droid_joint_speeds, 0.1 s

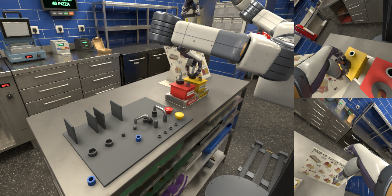R joints 113 24 -69 72 -107 101 -136, 623 -125 445, 0 0 -100, 100 0 0, 96, tips 15 -12 123, 21 106 124, 4 106 125, -13 107 122, -28 104 102. L joints 104 28 -107 94 135 -60 -67, 468 8 134, 1 0 -100, 48 88 1, 32, tips 15 -24 124, 24 -71 125, 5 -70 125, -10 -41 58, -21 -40 52. Torso joints 659. Base. Camera -23 786 421, 67 -59 -45, -66 -75 0

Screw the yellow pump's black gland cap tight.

[-0.01, 0.01, 0.00, 0.03, 0.00, 0.00, 0.02, 0.00, 0.000, 0.000, 0.000, 0.000, 0.000, 0.000, 0.000, 0.000, 0.000, 0.000, 0.000, 0.000, 0.000, 0.000, 0.000, -0.17, -0.65, 0.16, -0.80, -0.02, -1.42, -1.60, 0.82, 0.000, 0.000, 0.000, 0.000, 0.000, 0.000, 0.000, 0.000, 0.000, 0.000, 0.000, 0.000, 0.000, 0.000, 0.000, 0.006, 0.000, 0.000, 0.00]
